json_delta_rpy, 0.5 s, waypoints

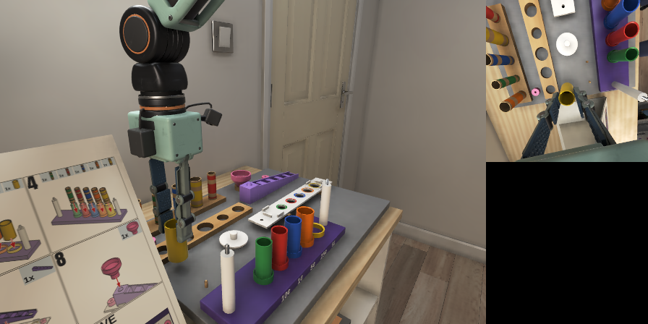R 542 198 108, 1 0 -100, -100 -9 -1, 33. Base. Camera 193 414 345, 64 -70 -32, -74 -67 -1

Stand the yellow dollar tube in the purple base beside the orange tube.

{"arm": {"position": {"x": -80.7, "y": -140.1, "z": 81.9}, "rotation": {"roll": 0.2, "pitch": 0.2, "yaw": -13.1}, "grip": 0.23}, "base": {"forward": -0.2, "left": 0.0, "turn_left": 0.0}}
